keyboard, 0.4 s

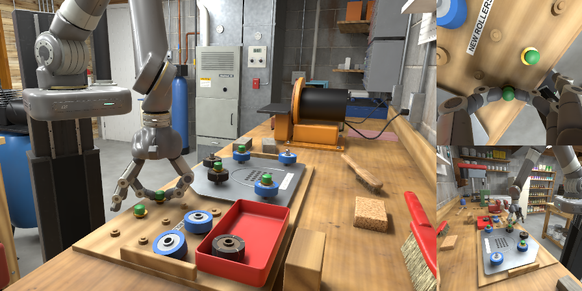R -136 308 677, 0 100 0, -100 0 -5, 19, tips 0 -24 159, 30 94 177, 0 18 161, -30 94 176. Camera 1234, 0 26 97, 100 -1 0

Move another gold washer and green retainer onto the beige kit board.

> r1 z15 thumb 0 -10 0 index 0 9 -4 middle 0 12 0 ring 0 9 -4
